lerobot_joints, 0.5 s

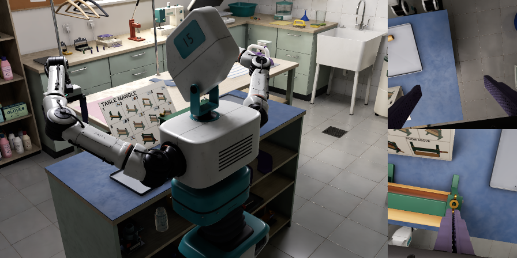R joints 129 56 -115 67 -73 106 8, 490 -460 262, 0 1 -100, 2 -100 -1, 3. L joints 118 33 -96 64 108 -109 33, 538 257 289, 0 0 -100, 0 100 0, 128. Torso joints 396. Base. Camera -725 835 922, 64 -63 -44, -71 -71 -2
{"right_j1.pos": 128.8, "right_j2.pos": 55.6, "right_j3.pos": -114.5, "right_j4.pos": 66.9, "right_j5.pos": -73.5, "right_j6.pos": 105.7, "right_j7.pos": 7.8, "right_grip.pos": 2, "left_j1.pos": 118.1, "left_j2.pos": 33.1, "left_j3.pos": -96.0, "left_j4.pos": 64.1, "left_j5.pos": 107.5, "left_j6.pos": -108.6, "left_j7.pos": 32.8, "left_grip.pos": 100, "t1.pos": 396.0, "forward.pos": 0.0, "left.pos": 0.0, "turn_left.pos": 0.0}

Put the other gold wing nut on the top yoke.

{"right_j1.pos": 128.2, "right_j2.pos": 56.4, "right_j3.pos": -114.7, "right_j4.pos": 67.3, "right_j5.pos": -73.8, "right_j6.pos": 105.0, "right_j7.pos": 8.2, "right_grip.pos": 0, "left_j1.pos": 118.1, "left_j2.pos": 33.1, "left_j3.pos": -96.0, "left_j4.pos": 64.1, "left_j5.pos": 107.5, "left_j6.pos": -108.6, "left_j7.pos": 32.8, "left_grip.pos": 100, "t1.pos": 396.0, "forward.pos": 0.0, "left.pos": 0.0, "turn_left.pos": 0.0}
